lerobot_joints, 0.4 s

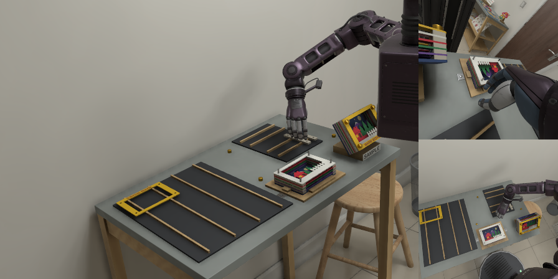R joints 94 53 -122 91 135 -62 -95, 416 -197 91, -8 -2 -100, -38 93 1, 21, tips 12 22 105, 17 56 106, 3 56 105, -10 57 102, -23 59 92. Torso joints 682. Base. Camera -202 1264 834, 51 -75 -42, -85 -51 -11
{"j1.pos": 93.7, "j2.pos": 52.8, "j3.pos": -121.6, "j4.pos": 91.0, "j5.pos": 135.3, "j6.pos": -62.3, "j7.pos": -94.9, "grip.pos": 26, "thumb_x.pos": 12.4, "thumb_y.pos": 22.4, "thumb_z.pos": 104.9, "index_x.pos": 17.3, "index_y.pos": 56.5, "index_z.pos": 105.6, "middle_x.pos": 3.2, "middle_y.pos": 56.0, "middle_z.pos": 105.4, "ring_x.pos": -10.0, "ring_y.pos": 57.3, "ring_z.pos": 102.1, "little_x.pos": -22.9, "little_y.pos": 58.8, "little_z.pos": 92.1, "t1.pos": 681.7, "forward.pos": 0.0, "left.pos": 0.0, "turn_left.pos": 0.0}

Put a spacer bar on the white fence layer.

{"j1.pos": 89.9, "j2.pos": 58.5, "j3.pos": -117.2, "j4.pos": 84.8, "j5.pos": 135.6, "j6.pos": -59.1, "j7.pos": -89.2, "grip.pos": 26, "thumb_x.pos": 12.6, "thumb_y.pos": 22.4, "thumb_z.pos": 104.9, "index_x.pos": 17.3, "index_y.pos": 55.7, "index_z.pos": 105.1, "middle_x.pos": 3.2, "middle_y.pos": 56.7, "middle_z.pos": 104.9, "ring_x.pos": -10.0, "ring_y.pos": 57.2, "ring_z.pos": 102.1, "little_x.pos": -22.8, "little_y.pos": 58.9, "little_z.pos": 92.1, "t1.pos": 683.4, "forward.pos": 0.0, "left.pos": -0.2, "turn_left.pos": 0.0}
